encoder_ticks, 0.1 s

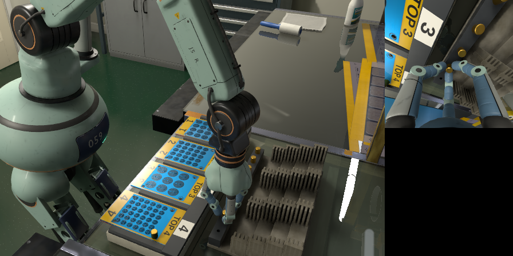R joints 15 42 99 3 32 -14, 483 -134 826, 0 0 -100, 100 -5 0, 13, tips 0 -14 146, 14 7 147, -12 7 147. Torso joints 284. Base. Camera 613 -677 1428, -29 77 -57, 93 36 1
2215,2522,3172,2084,2417,1886,13,0,-14,146,14,7,147,-12,7,147,284,0,0,2048

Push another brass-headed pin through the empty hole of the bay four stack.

2215,2521,3173,2084,2418,1886,0,0,-10,146,10,6,147,-8,5,147,284,0,0,2048
